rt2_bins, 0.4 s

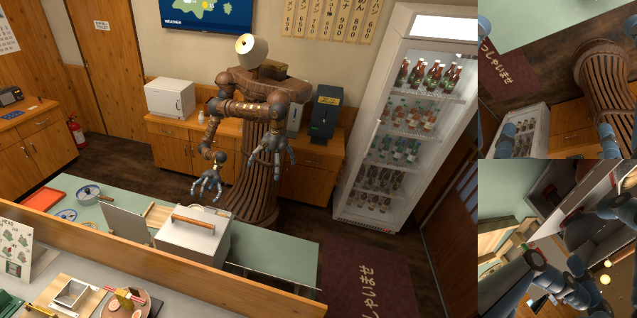R 667 182 187, 81 33 -48, 46 16 88, 0, tips 0 34 122, 75 0 179, 0 32 179, -75 0 179. L 485 521 543, -1 0 -100, 77 -64 0, 195, tips 0 110 179, 110 0 179, 0 -110 179, -110 0 179. Base. Camera 1345 1093 1319, -59 -54 -60, -70 72 3

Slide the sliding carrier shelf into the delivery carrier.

0 99 174 95 139 90 142 255 128 128 128 128 128 128 128 128 128 128 128 128 128 128 128 128 128 128 0 128 128 128 128 128 128 128 128 128 128 128 128 128 128 128
